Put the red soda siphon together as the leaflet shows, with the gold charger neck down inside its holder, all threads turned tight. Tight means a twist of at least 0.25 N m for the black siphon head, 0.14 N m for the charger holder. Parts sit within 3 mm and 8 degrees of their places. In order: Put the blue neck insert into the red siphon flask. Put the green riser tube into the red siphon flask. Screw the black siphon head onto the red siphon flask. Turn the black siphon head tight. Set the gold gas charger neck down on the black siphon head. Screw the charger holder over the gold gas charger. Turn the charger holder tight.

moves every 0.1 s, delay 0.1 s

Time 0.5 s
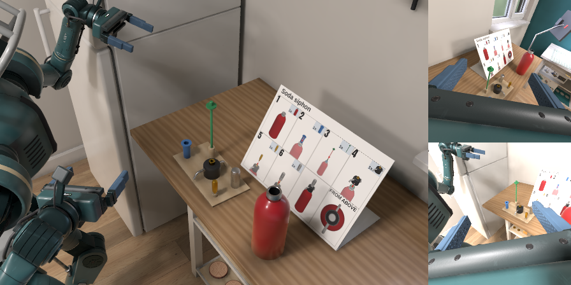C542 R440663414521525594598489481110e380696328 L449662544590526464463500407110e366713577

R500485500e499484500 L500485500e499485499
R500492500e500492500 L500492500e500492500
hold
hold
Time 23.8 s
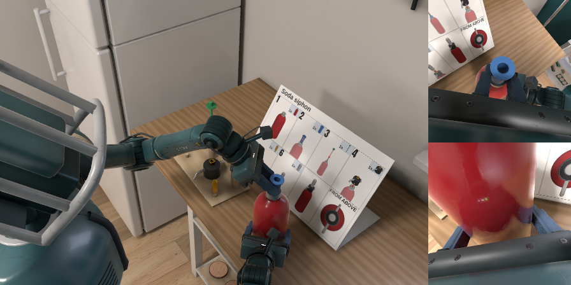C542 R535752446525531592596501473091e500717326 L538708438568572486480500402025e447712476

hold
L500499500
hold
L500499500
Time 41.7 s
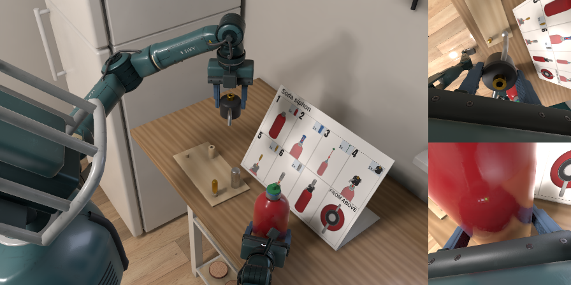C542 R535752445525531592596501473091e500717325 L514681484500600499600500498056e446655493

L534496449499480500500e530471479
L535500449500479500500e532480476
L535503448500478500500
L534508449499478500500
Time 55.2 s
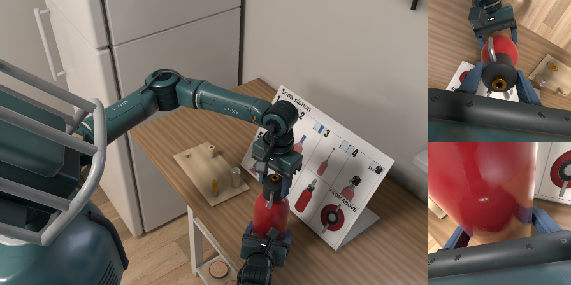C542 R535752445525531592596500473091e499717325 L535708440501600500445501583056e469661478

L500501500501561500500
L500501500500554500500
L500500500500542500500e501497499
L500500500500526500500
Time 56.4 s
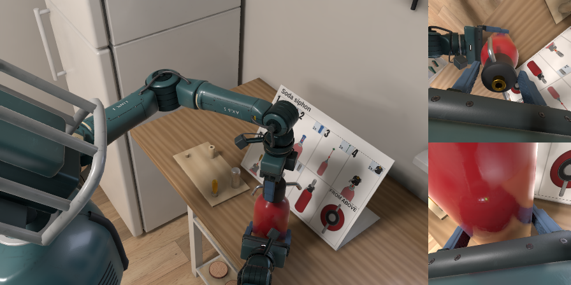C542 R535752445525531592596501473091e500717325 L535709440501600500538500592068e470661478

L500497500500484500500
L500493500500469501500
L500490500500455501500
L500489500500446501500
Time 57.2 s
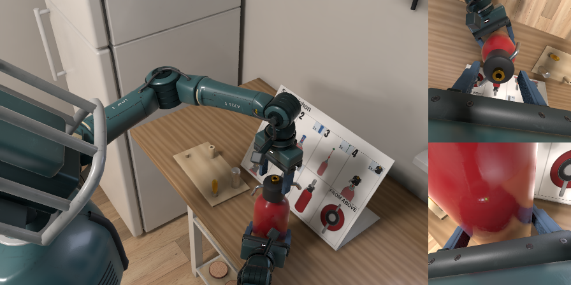C542 R535752445525531592596501473091e500717325 L535703440500600501424500565068e470658477

L500500500500441501500
L499500500499441501500e500496500
L499500500500441501500
L500500500500442501500
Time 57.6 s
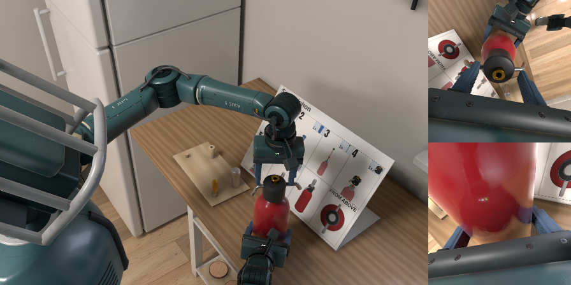C542 R535752445525531592596501473091e500717325 L535703440500600500400500495068e470658477

L500500500500442501500
L500500500500441500500
L500500500500441500500
L500500500500442501500
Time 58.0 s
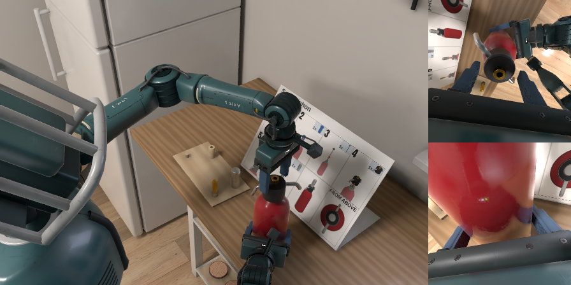C542 R535752445525531592596500473091e500717325 L535703440500600500447500415068e470657477

L500502500500441501500e499495500
L500504499500442501500
L500508500500441501500
L500511500500444501500
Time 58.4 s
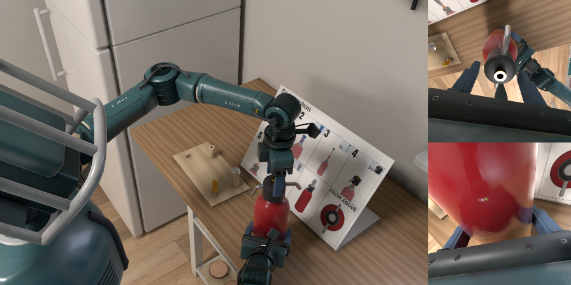C542 R535752445525531592596500473091e500717325 L535705440499600500530500404068e470656477

L500510500500452501500
L500508500500462501500
L500505500500476500500
L500503500500488500475
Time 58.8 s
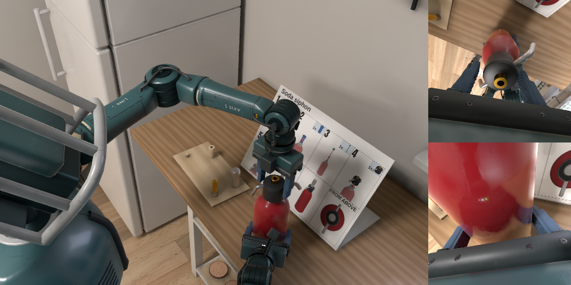C542 R535752445525531592596501473091e500717325 L535708440499600499576500435068e470657478

L500501500500495500500
hold
hold
L499500500500504500500
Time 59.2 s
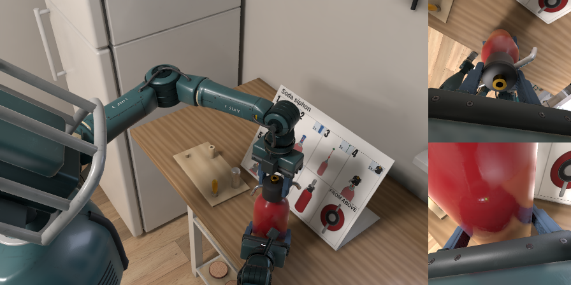C542 R535752445525531592596500474091e499717325 L535709440499600499579500438054e470657478

L499500500500517500500
L500500500500531500500
L500500500500546499500
L500500500500555499500
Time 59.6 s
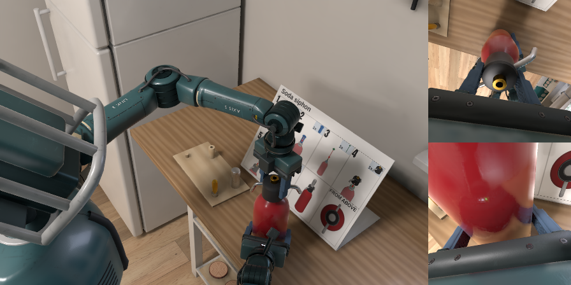C542 R535752445525531592596500473091e499717325 L535709440499600500547500412054e470658478

L500500500500560499500
L500500500499560499500
L500500500499561499500e499500501
L499500500499560499500
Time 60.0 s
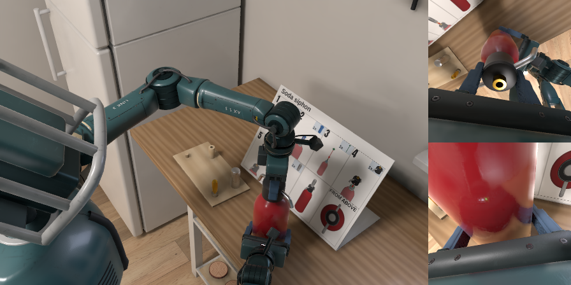C542 R535752445525531592596500473091e499717325 L535709440499600501463501407054e470659477

L500500499499560499500
L500500499499560500500
L500500499499561500500
L499500500499561500500
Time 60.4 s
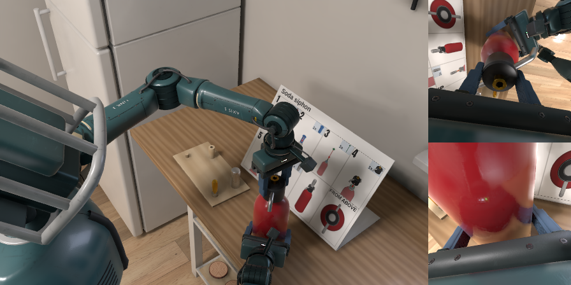C542 R535752445525531592596500473091e499716325 L535709440501600502405501470054e470659478

L499500500499560501500
L499500500499560501500e501499499
L499500500500561501500
L499500500500561500500
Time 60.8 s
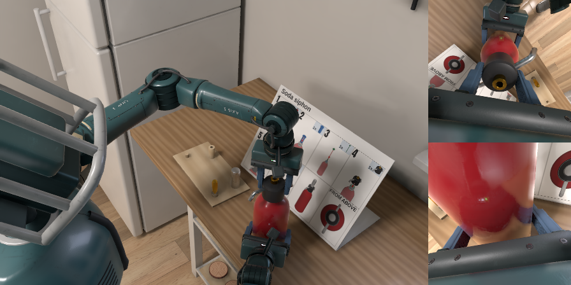C542 R535752445525531592596500473091e499717325 L535709440501600500416501554054e470660478

L499500500500560500500
L499500500500558500500
L500500500500551500500
L500500500500541500500
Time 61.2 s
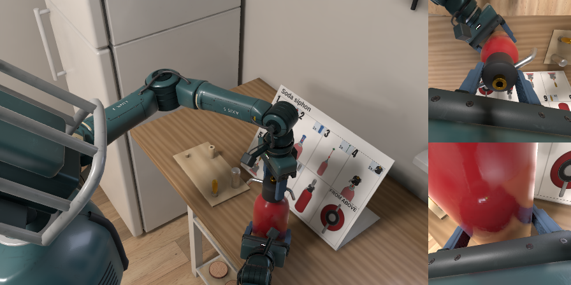C542 R535752445525531592596500473091e499717325 L535709440501600500483500598054e470661478

L500500500500531500500
L499500500500522500500
L499500500500514500500
L500500500500509500500
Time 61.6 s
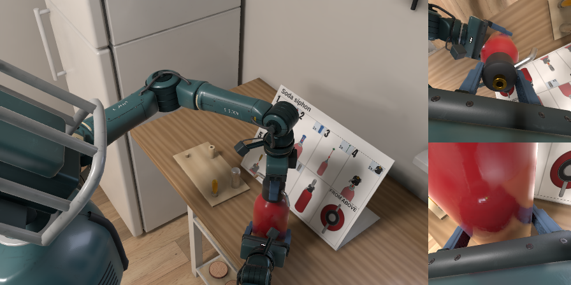C542 R535752445526531592596500473091e499717325 L535709440501600500515500599054e470661478

L500500500500505500500
hold
hold
L499500500499502500514
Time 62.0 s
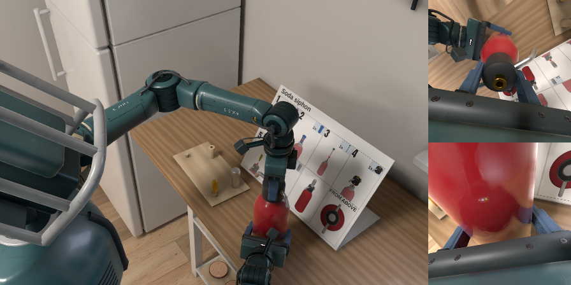C542 R535752445526531591596500473091e498718325 L535709440501600500520500598054e470661478

hold
L500500500500501500500
hold
L500499500
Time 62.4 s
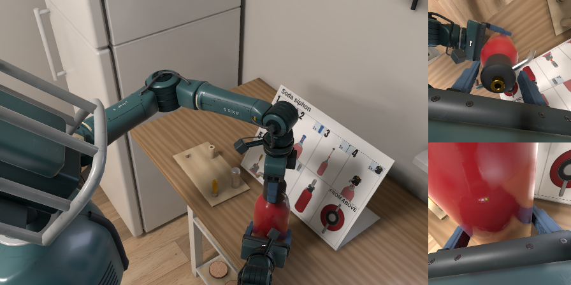C542 R535752445525531592596501473091e500717325 L535709440500600500521500598068e470661478

L500495500e501494499
L500489500
L500481500
L499475500
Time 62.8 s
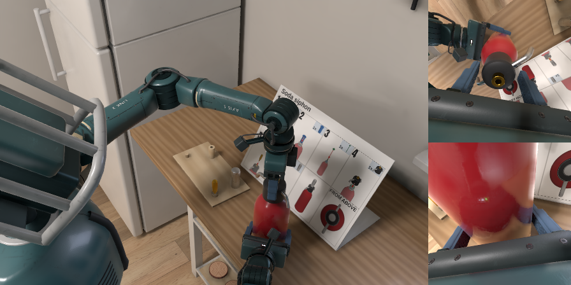C542 R535752445525531592596500473091e500717325 L535705440500600500521500598068e470659478

L497472503499495499500
L493475509498488498500
L486482519496477496500
L479490527495466494476
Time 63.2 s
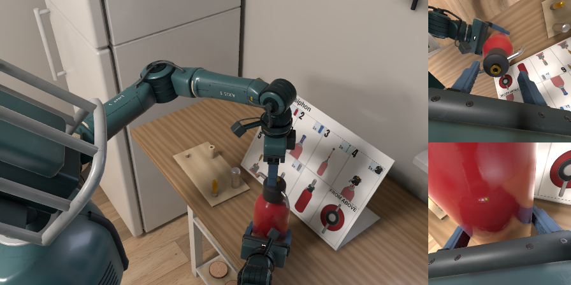C542 R535752445525531592596500473091e499717325 L532695444504600497504502600068e465655482

L474499532493457493500
L474507533490453493500
L476517531487452494500
L478525528486452495500e448512521
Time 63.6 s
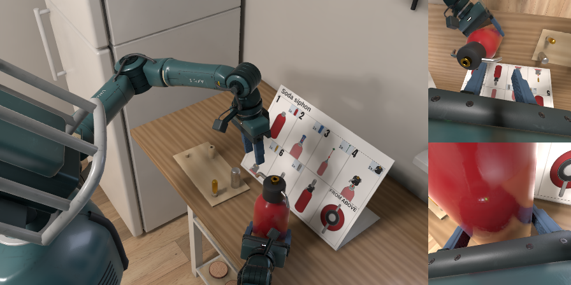C542 R535752445525531592596500473091e500717325 L521697457519598491443518580044e444660494

L480531525484453495500
L482535523482454496500
L483537523480455497500
L483538523479455497500
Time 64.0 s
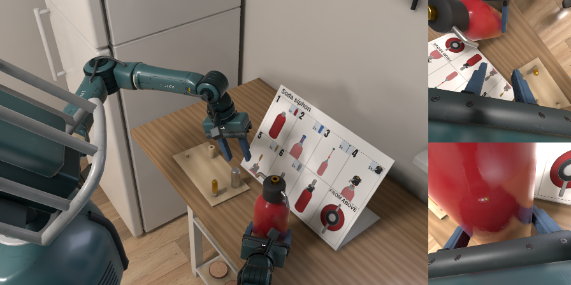C542 R535752445525531592596500473091e500717325 L514712467534593484409536520044e423665499

L482538523477456498500
L482539523475456499500
L483538523474458499500
L483538522473459499500
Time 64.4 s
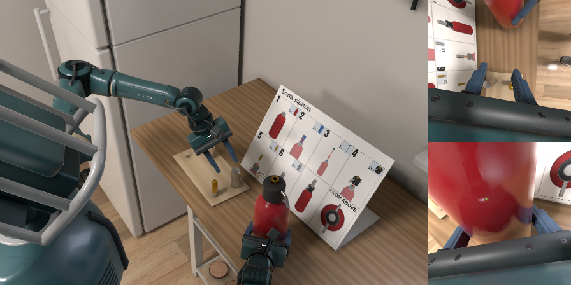C542 R535752445525531592596500473091e500717325 L506728476548585478420532450044e406667499

L483536522472461500500
L485533521473466500500
L489524516480475500500
L493515511487484500500
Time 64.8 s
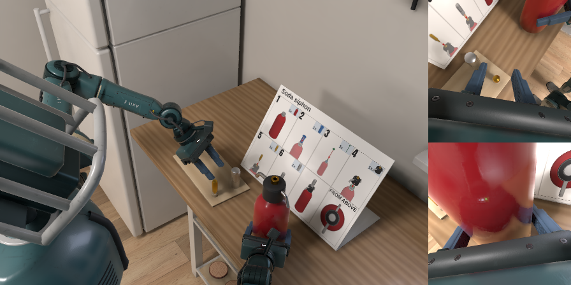C542 R535752445525531592596500473091e500717325 L500741484558577475452507413044e400666498

L497507505494493500500
L499503502498498500500
hold
hold
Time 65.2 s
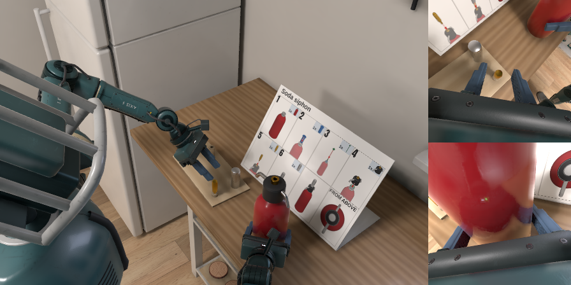C542 R535752445525531592596500473091e500717325 L499744486561575474461500408044e399666498

L500503499501500500490
L501507498
L501513498
L502517499
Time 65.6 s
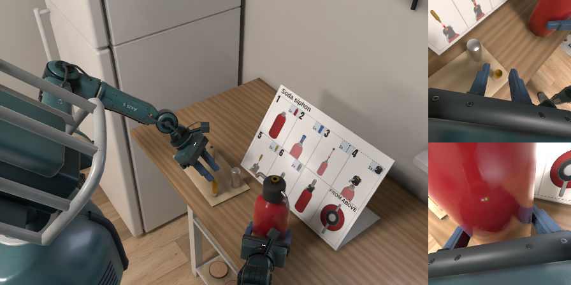C542 R535752445525531592596500473091e500717325 L499746485561575475461500408034e400667498

L502519499
L502519498
L501515499
L501510499
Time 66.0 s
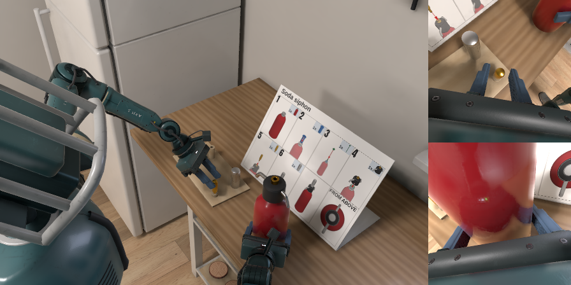C542 R535752445525531592596500473091e500717325 L500754485561575475461500408034e404669499

L500504500
L500501500
hold
L500500500500500500474
hold
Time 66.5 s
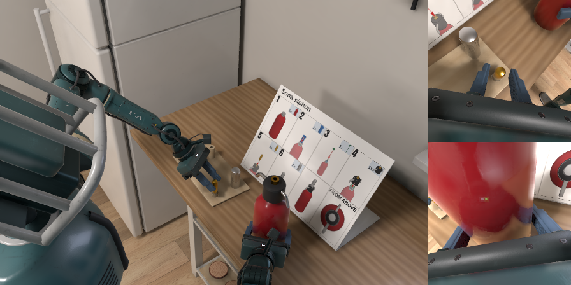C542 R535752445525531592596500473091e500717325 L500756485561575475461500408034e405670499

hold
hold
hold
hold
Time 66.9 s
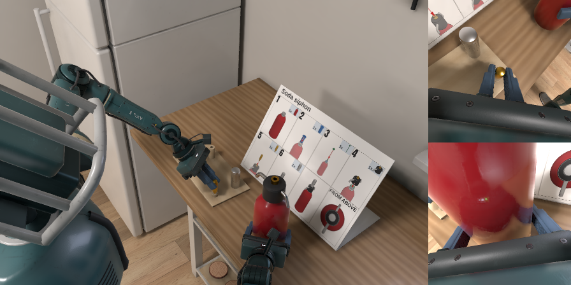C542 R535752445525531592596500473091e500717325 L500756485561575475461500408016e405670499

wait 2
L500495500
L500488499
L502476497
L505466494499498500500
L510456487499496501500
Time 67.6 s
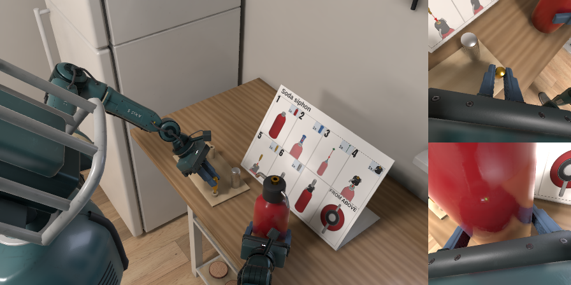C542 R535752445525531592596500473091e500717325 L501749484561575475462500408016e402668498

L514449481500494501500
L518445478500492500500
L520444476499491500500
L520444475499491500500
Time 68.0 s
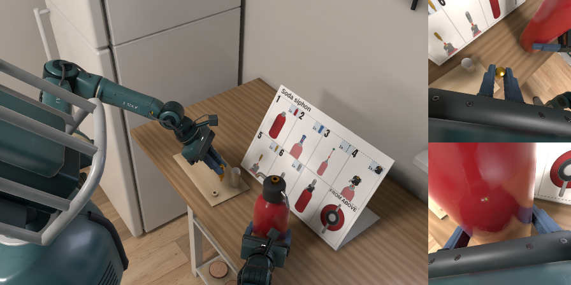C542 R535752445525531592596500473091e500717325 L506730477562576480469500405016e400666498

L520444475500491500500
Re500500501 L521444474499490500500e529497504
L522446473499490500500e538494503
L524449470500490500500e547492501
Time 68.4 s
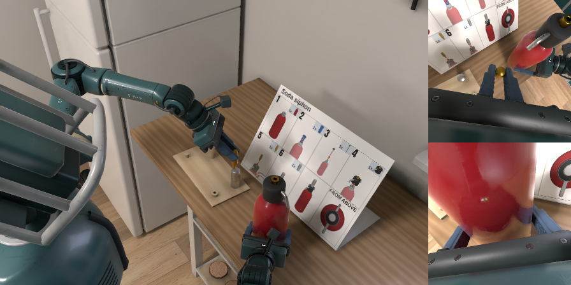C542 R535752445525531592596500473091e499717325 L516703466565576490485500401016e413665500

L527456466500490500500e555489497
L531465461500491500500
L533477458499492500500
L530491462499493500500
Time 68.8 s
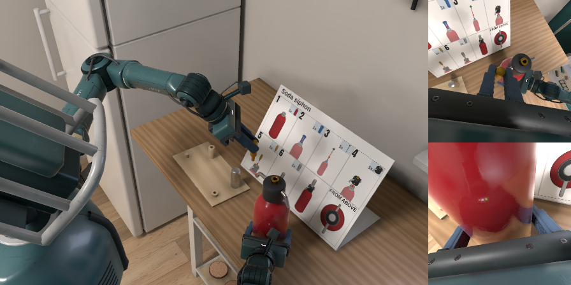C542 R535752445525531592596500473091e499717325 L528686450565576499498500400016e438660496

L524501470500495500500
L514505482500497500500
L506505492
L501503498
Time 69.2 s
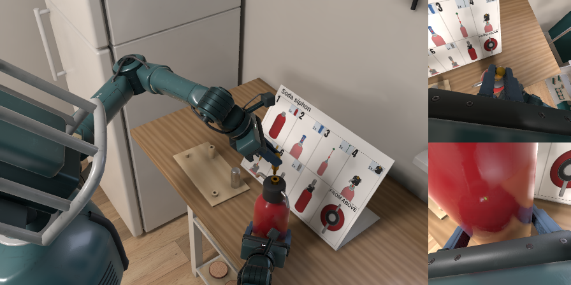C542 R535752445525531592596501473091e500717325 L537686440565576504505500400016e450659492

L500501500500500499500
hold
hold
L499501500
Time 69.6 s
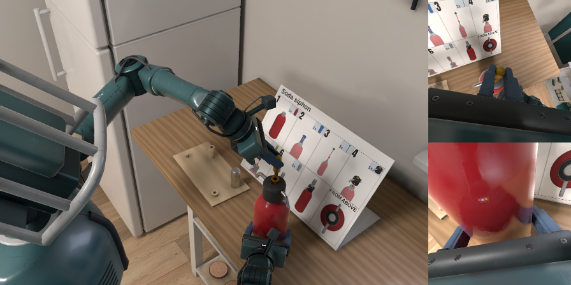C542 R535752445525531592596500473091e499717325 L537686439566575504505500400016e450659492

L499502500
L499503500
L500503500500500501500
L500504500
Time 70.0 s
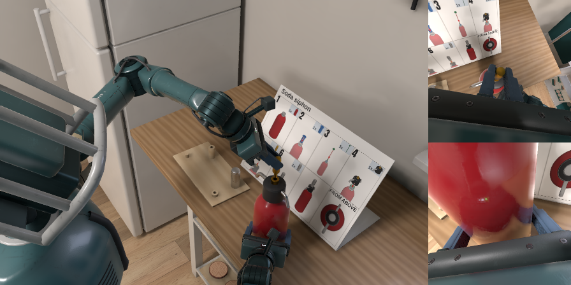C542 R535752445525531592596500473091e499717325 L536687440565576503505500400016e450660492

L500505500
L499505500
L499506500
L500507500
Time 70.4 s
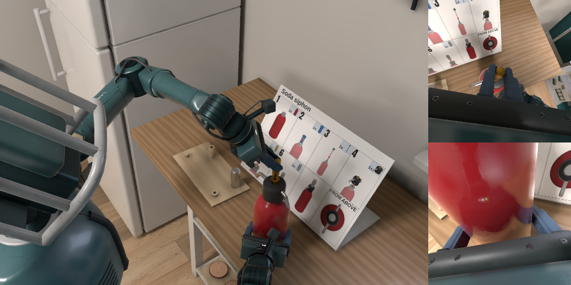C542 R535752445525531592596500473091e499717325 L536689439565576503505500400016e449661492

L500507500
L500505500
L500503500
hold
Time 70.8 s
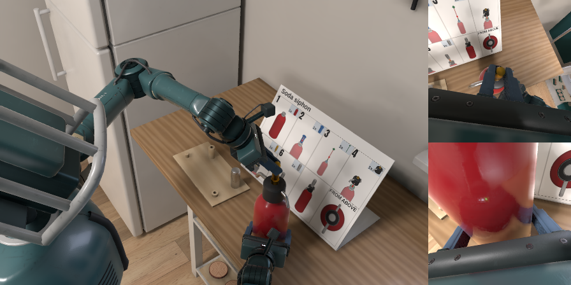C542 R535752445525531592596501473091e500717325 L536691439566575503505500400016e449662492

hold
L500500500500500500500
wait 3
L500500500500500500518
hold
hold
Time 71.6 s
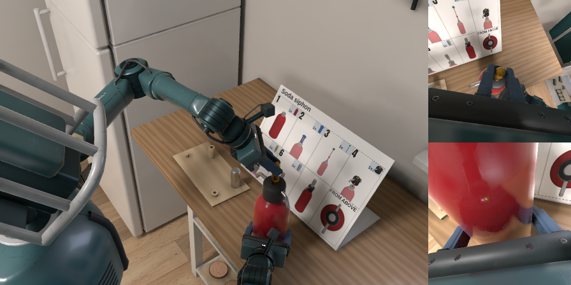C542 R535752445525531592596500473091e500717325 L536691439566575503505500400025e449662492

hold
L499499500
L498496500
L496490500501500500500
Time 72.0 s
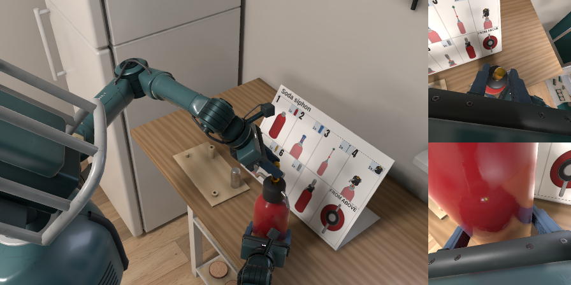C542 R535752445525531592596500473091e499717325 L536691439566575503505500400034e449661492

L494481501
L491476505498498502520
L489478516493492504500
L486488529489485506500
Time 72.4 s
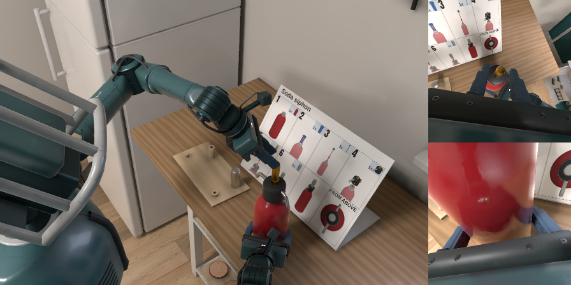C542 R535752445525531592596501473091e500717325 L533683441564577504508498400039e448659493

L485505540483478509500
L485523546480472512500
L486540544479468514500
L487550539481466514500
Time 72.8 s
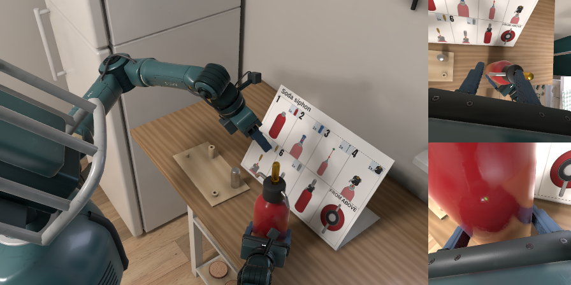C542 R535752445525531592596500473091e500717325 L527690460549587503549476416054e438662497

L488554536483466514500e488510502
L488554534485466513500
L488555534487465513500
L488556534489465514500
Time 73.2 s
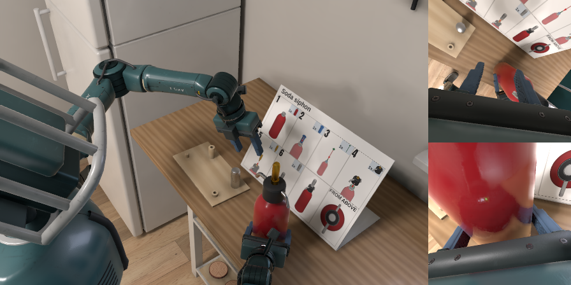C542 R535752445525531592596500473091e500717325 L521713475529596502587474458054e434667498

L488555534491465514500
L489554533493465514500
L489552532495465513500
L490545528497470511500
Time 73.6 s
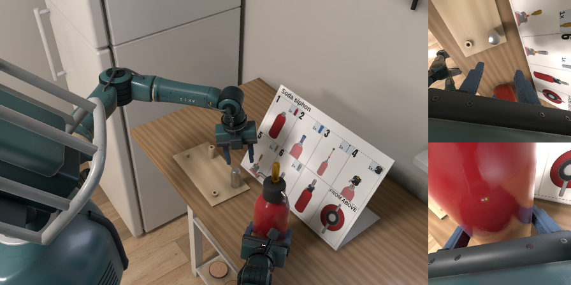C542 R535752445525531592596500473091e500717325 L517737489508600500599492509054e437673496

L492532520499478508500
L495520512500487505500
L498508505500494502500
hold
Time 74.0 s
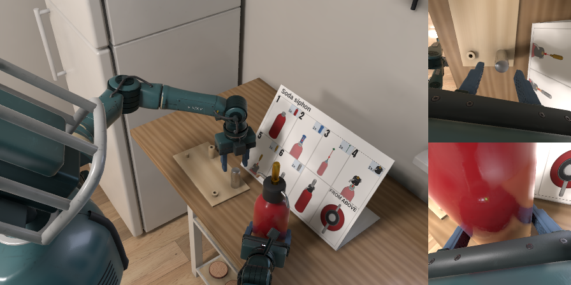C542 R535752445525531592596501473091e500717325 L514746495500600500595500531054e440676495

hold
hold
L501502500500501500490
L501506500
L501512500
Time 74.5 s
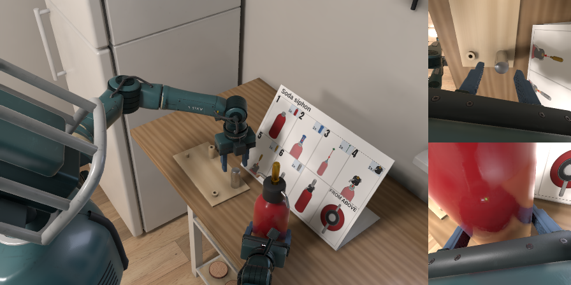C542 R535752445525531592596500473091e500717325 L514746495500600500595500532050e440676495

L501515501
L501517501
L501517500
L502513500
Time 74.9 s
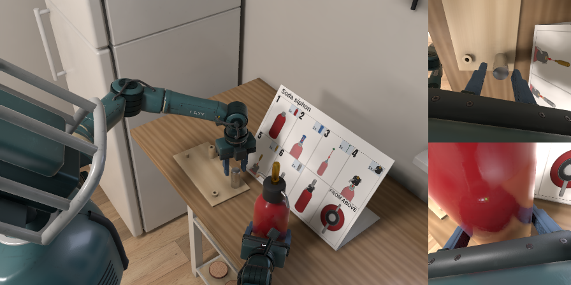C542 R535752445525531592596500473091e500717325 L515753495500600500595500531044e442679494

L501508500
hold
L500501500
L500500500500500500472
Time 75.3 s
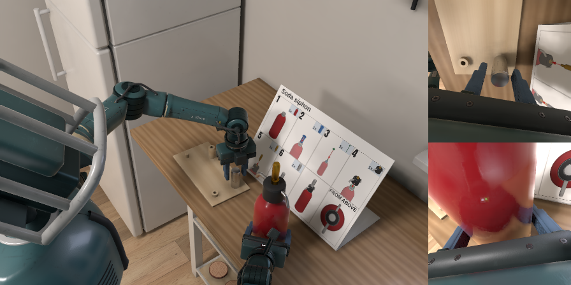C542 R535752445525531592596501473091e500717325 L515756495500600500595500531044e443680493

hold
hold
hold
hold
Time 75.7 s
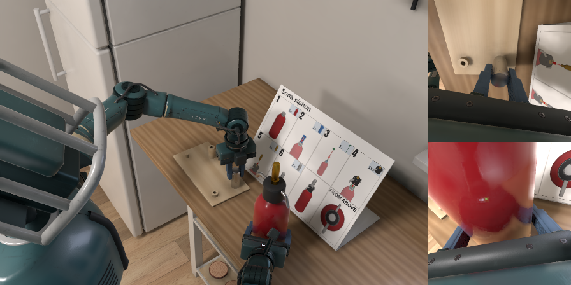C542 R535752445525531592596500473091e500717325 L515756495500600500595500531027e443680493

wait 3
L500495500
L500488500e499493502
L500476500500499500500e497488504
L500466499e496486504
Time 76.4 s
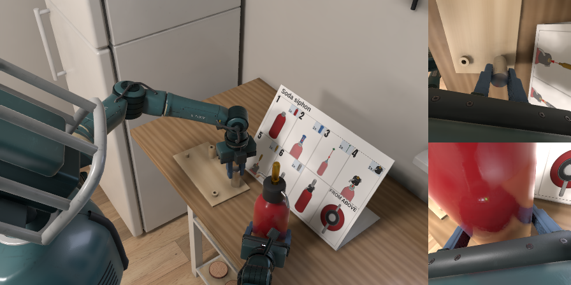C542 R535752445525531592596501473091e500717325 L515754495500600500595500531027e442679494

L500453498500498500500
L501445497500497500500
L501439497500496501500
L501437497499495501500
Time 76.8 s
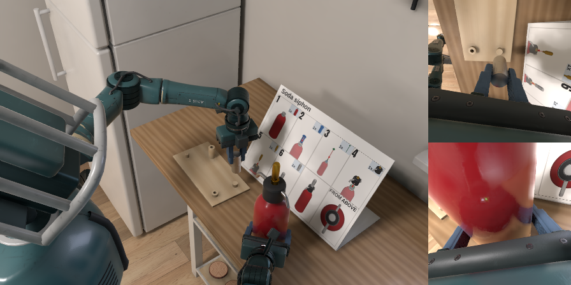C542 R535752445525531592596500473091e500717325 L516732495500600500594500535027e440670496

L501437497499495500500
L501437497500496500500
L501436496500496500500
L501437496500495501500e510476495
